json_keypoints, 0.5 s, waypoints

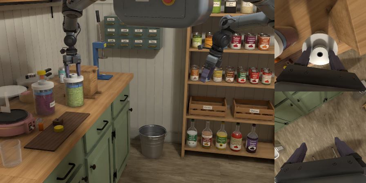R 466 -30 243, -2 29 -96, 100 0 -2, 94. L 325 741 191, 0 0 -100, 92 -38 0, 60. Base. Camera -988 -455 657, 82 47 -31, 50 -87 -1
{"right": {"points": [468.5, -64.6, 357.3, 408.8, -29.8, 243.8, 522.8, -29.4, 241.2]}, "left": {"points": [324.5, 741.4, 311.1, 361.8, 726.1, 191.2, 287.6, 756.7, 191.1]}, "base": [0.0, 0.0, 0.000]}

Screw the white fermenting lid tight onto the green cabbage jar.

{"right": {"points": [467.9, -64.9, 357.0, 408.1, -30.1, 243.6, 522.0, -29.7, 240.9]}, "left": {"points": [324.8, 741.0, 310.9, 357.9, 764.3, 191.0, 292.1, 718.3, 190.8]}, "base": [-0.2, -0.1, 0.000]}
